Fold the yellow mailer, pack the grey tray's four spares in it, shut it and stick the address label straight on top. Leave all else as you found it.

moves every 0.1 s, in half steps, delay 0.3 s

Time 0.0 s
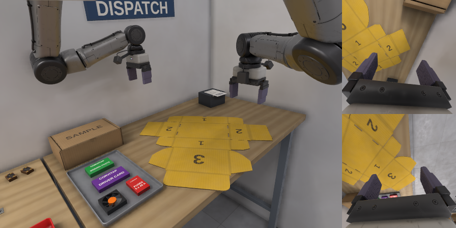C523 R562564426500600500567500426094e569512345 L463552470500600500433500574094e392525434

hold
L500502500
R500502500e497492500 Le499490496
Re493484501 Le499480493
Re490478501 Le498472491
Re489476502 Le498468491
Re489472502 Le499466490
Re490472504 Le499466490
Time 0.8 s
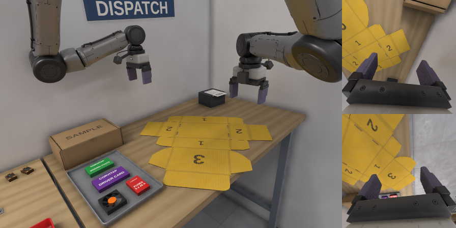C523 R562564426500600500567500426094e568510345 L463552470500600500433500574094e391523434

R500500500e491474502 L500500500e499470493
Re493480501 Le500476494
R500498500 L500498500
hold
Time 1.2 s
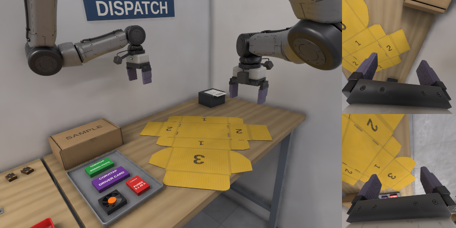C523 R562564426500600500567500426094e566504345 L463553470500600500433500574094e391516432

hold
hold
hold
R501500501500500500460 L496502496500500500460
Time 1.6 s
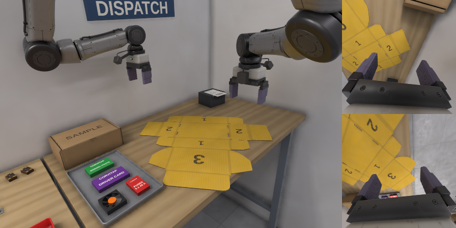C523 R562564426500600500567500426094e565502346 L463552470500600500433500574094e391513431

R500500500500500500460 L477512469500502500460
R500500500500500500460 L456524440500502500460
R499500499500500500460 L446530422500502500500
R500500500500500500460 L447530424500504500500
R500498500500500500460 L447530424500504500460
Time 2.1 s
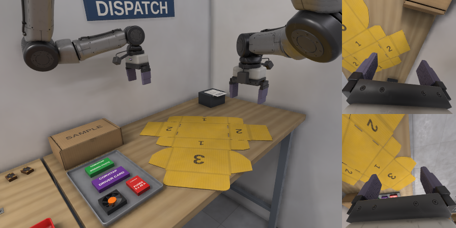C523 R562564426500600500567500426092e565502346 L461553468500600500433500574094e389512429

R500500500500500500460 L447530424500502500460
R500500500500500500460 L447530424500502500460
R500500500500500500460 L447530424500504500460
R500500500500500500463 L445530425500504500460
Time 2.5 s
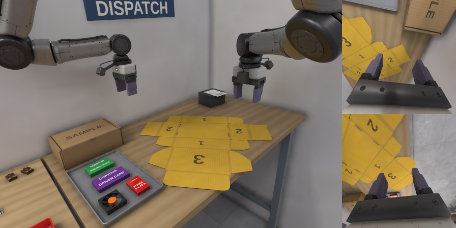C523 R562564426500600500567500426056e565502346 L450560452500600500435500576067e376507416

L445530425500504500460
L445530425
L451528428499502501500
L468518453
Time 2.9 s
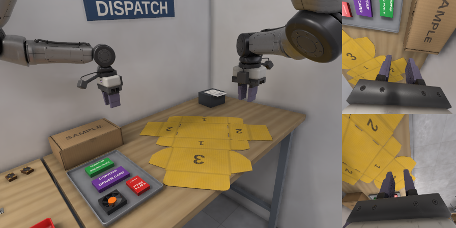C523 R562564426500600500567500426020e565502346 L438566436500600501437500577031e366499404

hold
hold
hold
L500500500
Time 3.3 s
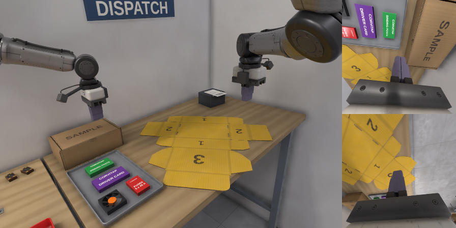C523 R562564426500600500567500426000e565502346 L428572422500600500438500578000e360491394

Re478514496
Re456530494
Re445536496
Re443536497
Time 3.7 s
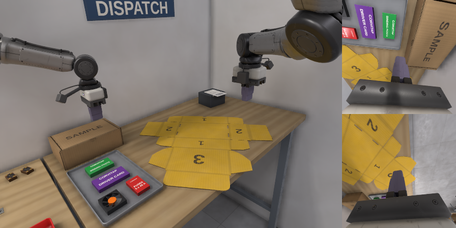C523 R562564426500600500567500426000e565502346 L428572422500600500438500578000e360491394

Re442532502
Re440530506
Re440526509
Re437524511
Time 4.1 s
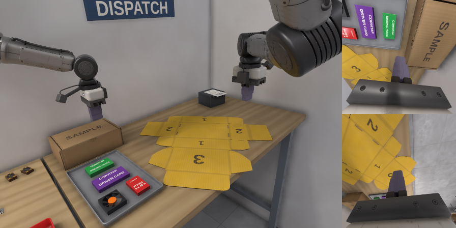C523 R562564426500600500567500426000e555509345 L428572422500600500438500578000e360491394

Re437520514
Re454512512
hold
hold
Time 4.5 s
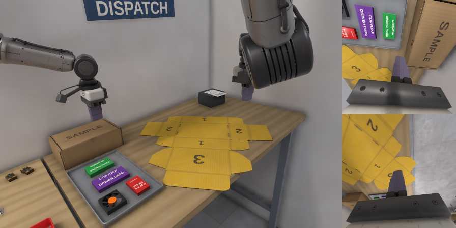C523 R562564426500600500567500426000e542514346 L429572422500600500438500578000e360491394

hold
B503500504
B511500511
B520500520
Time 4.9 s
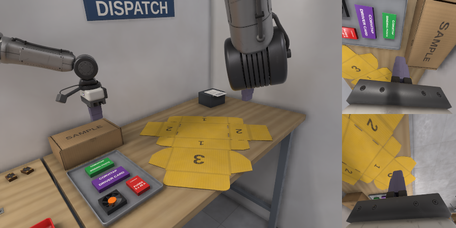C523 R562564426500600500567500426000e536516348 L429572422500600500438500578000e360491394

B530499530
B539498539
B547497546
B553495553
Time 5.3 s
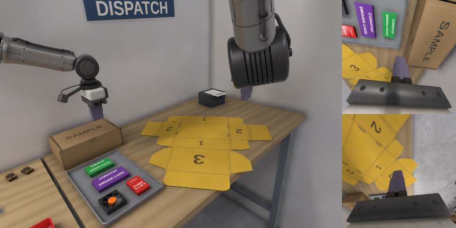C523 R563564431500600500570500428000e540516353 L429572424500600500435500576000e362491394

B558492558
B563489563
B567486566
B568482568
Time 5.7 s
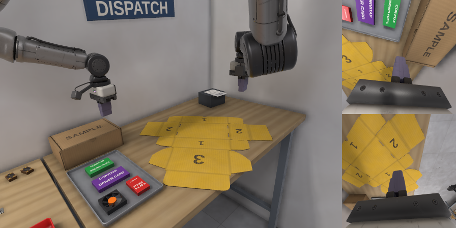C523 R567564456500600500578500438000e554516376 L436572431500600500426500567000e373491393

B567478568
B565475567
B560473564
B555472562
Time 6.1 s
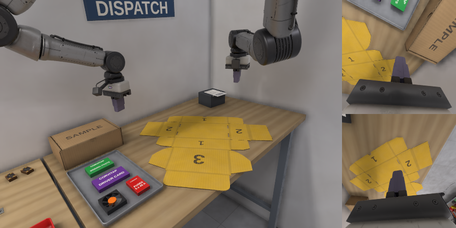C523 R570564491500600500589500454000e574516409 L446572441500600500414500552000e392491391

B549473556
B543474550
B535476543
B527479535
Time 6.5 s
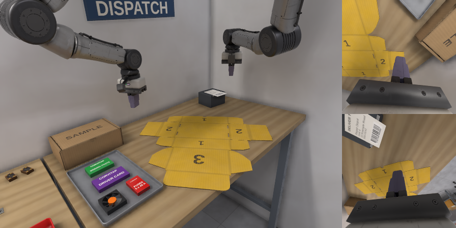C523 R572564521500600500596500472000e590516441 L460572448500600500406500534000e416491389

B520484526
B513490516
B505496507
hold
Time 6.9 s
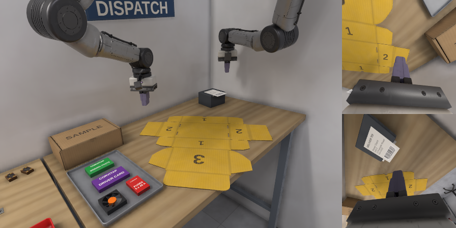C523 R571564539500600500599500485000e600516463 L470572452500600500402500522000e434491387

hold
hold
hold
hold
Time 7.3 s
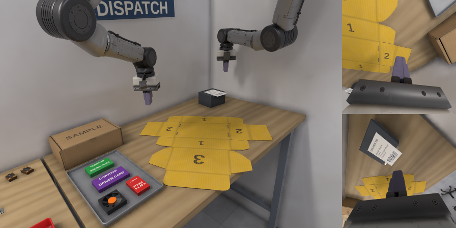C523 R570564543500600500599500488000e602516467 L472572453500600500402500519000e438491387

R502512455 L500514500
R504524410500502500500 L500526500
R507534386 L500532494
R504532391500502500500 L499532499
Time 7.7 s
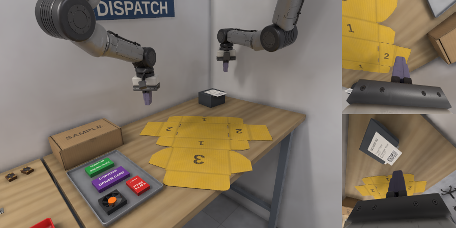C523 R570564543500600500599500488000e602516467 L471572453500600500402500519000e438491387

R505530393500502500500 L500532503
R505530390 L500532500
R507532391500502500500 L499532499
R505532393 L499532501
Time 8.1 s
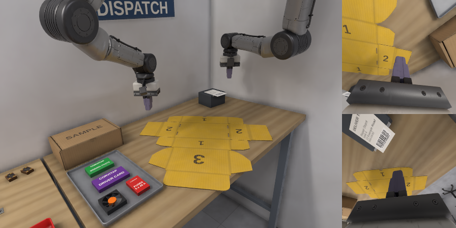C523 R571569522500600500599500487000e606522448 L471578453500600500402500519000e439493389

R505530393500502500500 L500532500
R505530390 L500532500
R504530391499502501500e524484413 L500532500
R505532393e525480418 L500532500
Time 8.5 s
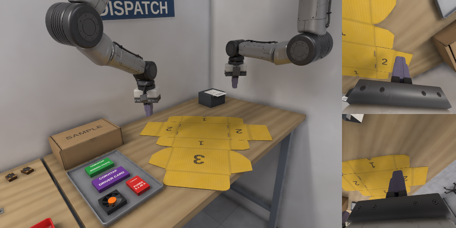C523 R572576499500600501599500485000e610523427 L471585453500600500402500519000e441496390

R506532394499502499500e521476419 L501532499
R505536393499504499500e515472421 L500532497
R505542398e513472428 L499530501
R505550401500502500500e511474438 L499530501
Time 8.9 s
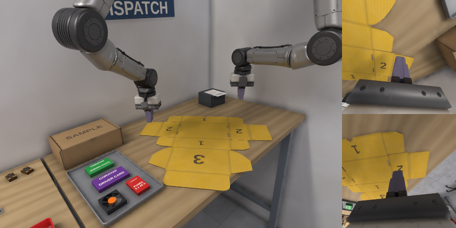C523 R573582476499600500599501484000e615520408 L471592453500600500402500519000e443499393

R505558404500502500500 L500532500501502499500
R503562408 L501532499
R503564408500502500500 L500532500
R505558414 L500530500
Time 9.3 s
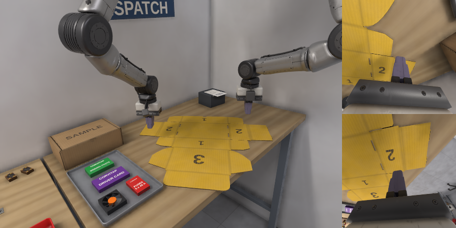C523 R574591454500600500598500482000e618514392 L471599453500600500402500519000e445501395

R503536446 L500518500
R499512482
hold
R501500501
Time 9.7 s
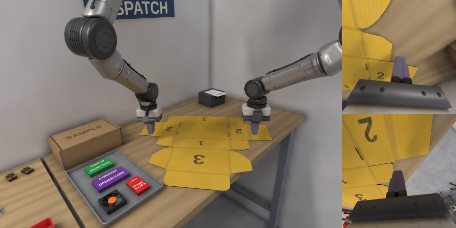C523 R575604435500600500598500481000e617510384 L471606453500600500402500520000e447504398

hold
hold
R497526503 L504526499
R494550503 L507550496
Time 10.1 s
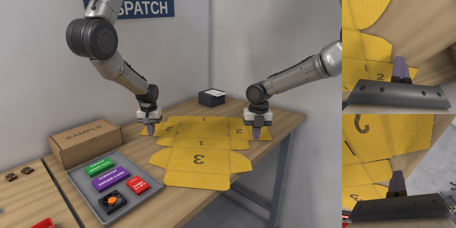C523 R575606432500600500598500481000e617510383 L471606453500600500402500520000e447504398

R493546504 L507546499
R494528503 L507528499
R492512500 L509512498
R490504501 L510504496
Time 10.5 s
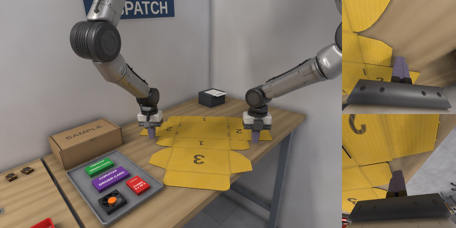C523 R575611433500600500598500481000e615512386 L472611452500600500402500520000e449507400

R487500504 L513500496
R486500505 L514500498
R491500502 L510500499
R491498502 L510498499
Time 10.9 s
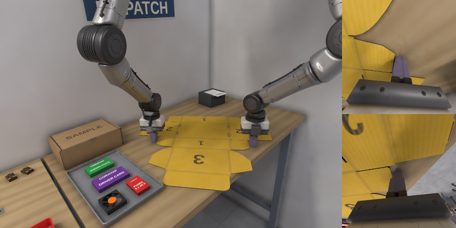C523 R573615433500600500598500481000e612513388 L474615452500600500402500520000e452508402

R491492502 L510492499
R490484501 L510484499
R487476501 L511478498
R486474502 L514474495
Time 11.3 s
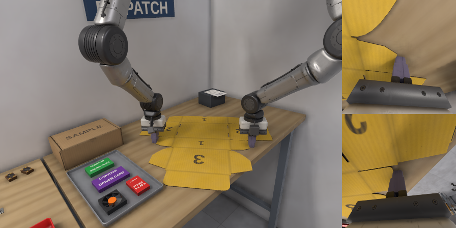C523 R572615433501600500598499481000e611513388 L475615452499600500402499520000e453509401

R484472504 L517474495
R481472503 L520474495
R479472503e503496494 L523476495
R477474505 L523476495
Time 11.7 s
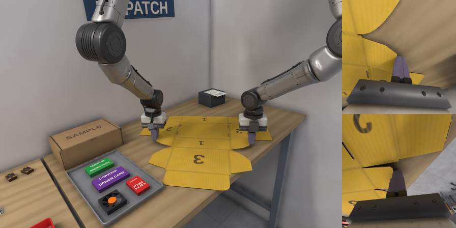C523 R572611433502600499598498481000e612512386 L475611452499600501402499520000e452507399

R476478503 L524480494
R480484502503500506500 L520486495499498496500
R506498497503500519500 L494498500495498483500
R533512492507498531500 L469512504493500469500
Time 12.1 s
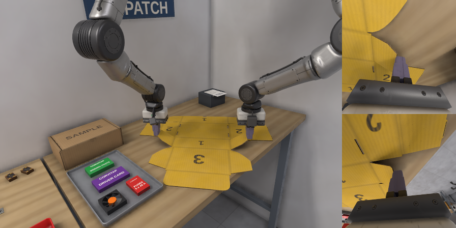C523 R569605434501600499598498481000e612511384 L478605451499600501402499520000e452505396

R539530492507498537500 L461530508492500461500
R527542494507500537500 L473542506493500463500
R510544502507502531500 L490544507494500470500
R497536503506500522500 L503536500497500479500
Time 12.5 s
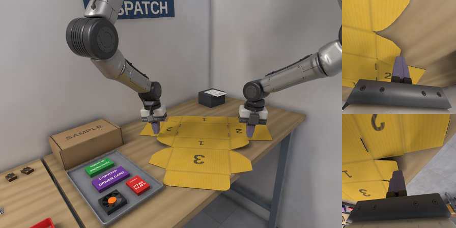C523 R570604433490599502598510481000e618509383 L476605451510599498402510519000e445504398

R489522502502500511500 L511520498498500489500
R484508501 L516506496499500496500
R484496501501500504500 L517498495499500496500
R487490501501500507500 L514492495499500493500
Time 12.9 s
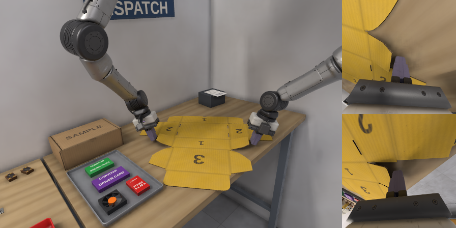C523 R573613433468595507593533482000e627510390 L474613452532595494407532519000e437505409

R489484502 L511484498
R487478504 L514476498
R480470505 L519470497
R474468504 L526468496
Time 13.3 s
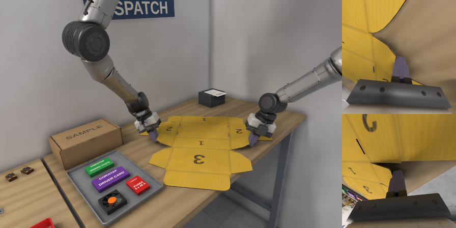C523 R570613433464593507591537482000e627511391 L476613452536593493409536518000e438506410

R463468507 L534470493
R457470506500500497500 L543470491500498503500
R450476510499500496500 L549476491501498504500
R450484510497500494500 L551484491501500504500
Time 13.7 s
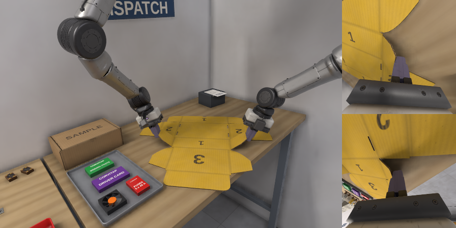C523 R567607434463593507591537482000e627509388 L480607451536593493409537518000e437503406

R447492513499500493500 L554492491501500507500
R446500512500500492500 L554502488502500509500
R449512509499500490500 L552514488502500509500
R453524508498500491500e445518520 L546524491501500510500
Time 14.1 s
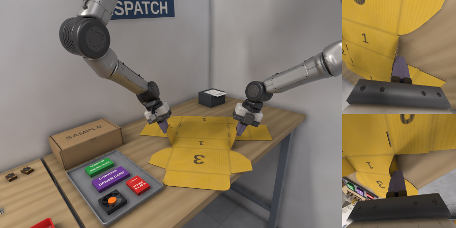C523 R557602436466594506592535482000e619511386 L489602449534594494408535518000e442503401

R460532509497500494500 L540530493501500507500
R469536507499500496500 L534536493501500504500
R477534505 L523534495
R486528502 L514528498
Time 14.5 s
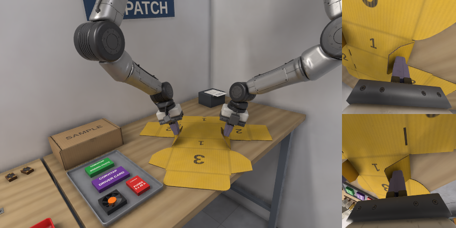C523 R546604438472596506594528481000e606514387 L500605447528596495406528519000e453507398

R493518501 L507520499
R497512500 L503512500
L500506500
R500502500499500499500
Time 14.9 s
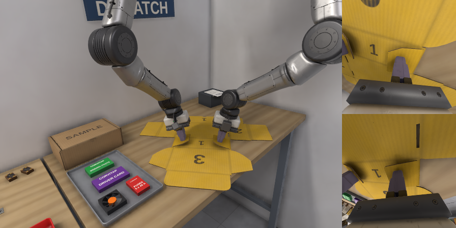C523 R541611439474596505595526481000e600516392 L505611446526597495405526519000e460510400

hold
hold
R516458499500500494500 L488468505501500504500
R533414500498500489500 L478432509502500509500
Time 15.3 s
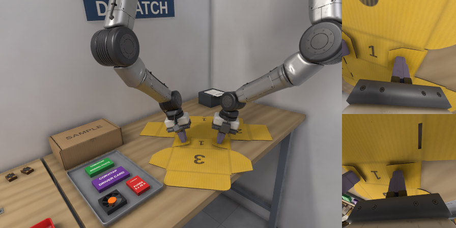C523 R541613439474597505595526481000e599517393 L506613446526597495405526519000e460511401

R547398492495500483500 L469418507501500513500
R558404493495500480500 L463422510502500517500
R575418494497500479500e549472461 L456436508506500524500
R594432496497500481500 L456452502506500527500
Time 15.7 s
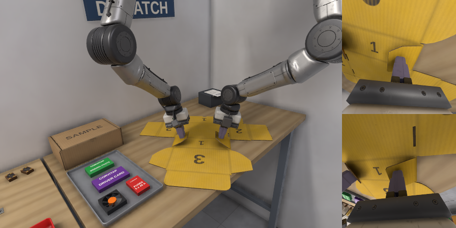C523 R544604439478598504596522481000e601514388 L504606447523597496405523519000e458508397

R603444501498500486500 L472474501503500519500
R607450505498500489500
R607454505499500490500 L497498500500500503500
R600458506499500493500
